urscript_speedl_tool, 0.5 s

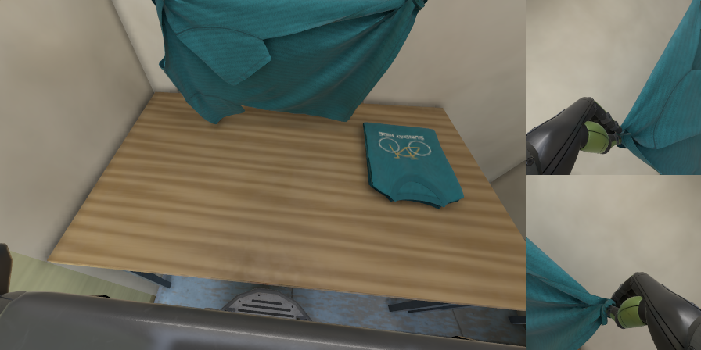R 328 143 560, 5 82 57, -5 -57 82, 0, tips 17 43 123, 17 58 125, 3 49 126, -13 47 122, -27 49 110. L -240 146 617, 5 82 57, -55 49 -67, 0, tips 12 -36 125, 22 -50 126, 3 -53 128, -12 -47 122, -28 -49 109. Base. Head 6 54. Camera 628, 0 81 58, 100 0 0

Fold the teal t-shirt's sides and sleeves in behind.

speedl(in_tool([0.025, -0.191, 0.030, 0.32, 0.06, -0.12]), a=5) # right
rq_move(255) # right
set_thumb([0.000, 0.000, 0.000]) # right
set_index([0.000, 0.000, 0.000]) # right
set_middle([0.000, 0.000, 0.000]) # right
set_ring([0.000, 0.000, 0.000]) # right
set_little([0.000, 0.000, 0.000]) # right
speedl(in_tool([0.091, 0.169, 0.029, -0.21, 0.13, 0.06]), a=5) # left
rq_move(254) # left
set_thumb([0.000, 0.000, 0.000]) # left
set_index([0.000, 0.000, 0.000]) # left
set_middle([0.000, 0.000, 0.000]) # left
set_ring([0.000, 0.000, 0.000]) # left
set_little([0.000, 0.000, 0.000]) # left
set_base([0.000, 0.000, 0.000])
set_head([0.00, 0.00])
